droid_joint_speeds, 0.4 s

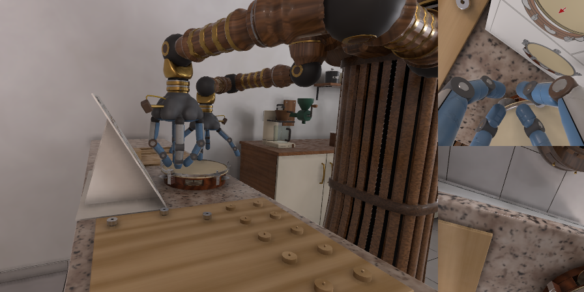R joints 77 87 -100 132 81 -83 -7, 497 -342 910, 1 3 -100, 45 89 3, 195, tips 0 -137 159, 138 0 162, 0 139 161, -138 0 162. L joints 21 91 -93 92 90 -87 -119, 694 -14 969, 0 0 -100, 99 -17 0, 28, tips 0 23 179, 23 0 178, 0 -24 179, -24 0 179. Torso joints 295. Base. Camera 864 655 1121, -39 -91 -16, -92 39 3

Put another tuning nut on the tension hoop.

[0.00, -0.01, -0.01, 0.00, -0.01, 0.00, 0.00, 0.00, 0.000, 0.000, 0.000, 0.000, 0.000, 0.000, 0.000, 0.000, 0.000, 0.000, 0.000, 0.000, 0.20, 0.00, -0.01, 0.15, 0.00, 0.02, 1.25, 0.86, 0.000, 0.000, 0.000, 0.000, 0.000, 0.000, 0.000, 0.000, 0.000, 0.000, 0.000, 0.000, 0.006, 0.000, 0.000, 0.000]
